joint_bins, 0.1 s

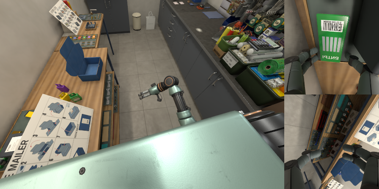R joints 1 9 108 53 -92 -96, 449 -112 86, 16 70 -70, -35 70 62, 50, tips 0 -34 131, 12 33 132, -12 33 132. L joints 17 61 30 47 -77 32, 269 793 28, -19 11 -98, -18 -98 -7, 69, tips 0 44 145, 12 -43 146, -12 -42 146. Torso joints 746. Base. Camera 117 -17 692, 50 -13 -86, -26 -97 0

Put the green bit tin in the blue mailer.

128 128 128 128 128 128 100 128 128 128 128 128 128 128 128 128 128 128 128 128 128 128 120 128 128 128 128 128 128 128 128 128 128 128 128 128
